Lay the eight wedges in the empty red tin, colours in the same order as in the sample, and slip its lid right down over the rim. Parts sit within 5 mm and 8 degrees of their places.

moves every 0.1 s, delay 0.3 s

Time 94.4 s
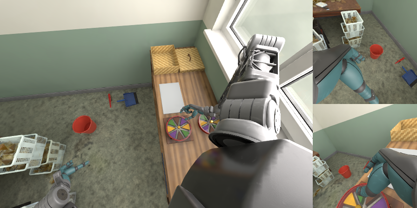C565 R550682314431562462451500587027t515517624i515576625m506543574r490540566e600574341 L395669240522580555596472503096t515512623i521394624m504394625r487393622e471644150

hold
hold
hold
hold
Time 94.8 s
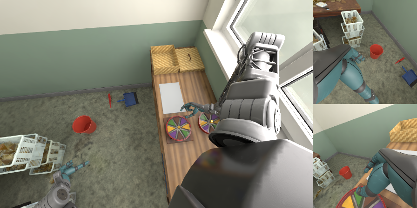C565 R550682316431561461451500587027t515517624i515576625m506543574r490540566e598572342 L395669240522580555596472503096t515512623i521394624m504394625r487393622e471644150

hold
hold
hold
hold
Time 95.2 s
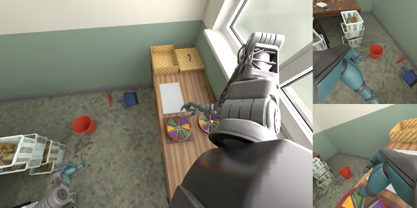C565 R550682316431561461451500587027t515517624i515576625m506543574r490540566e598572342 L395669240522580555596472503096t515512623i521394624m504394625r487393622e471644150

hold
hold
hold
hold
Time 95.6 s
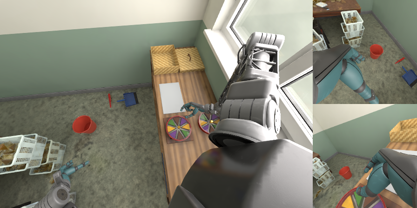C565 R550682316431561461451500587027t515517624i515576625m506543574r490540566e599572342 L395669240522580555596472503096t515512623i521394624m504394625r487393622e471644150

done
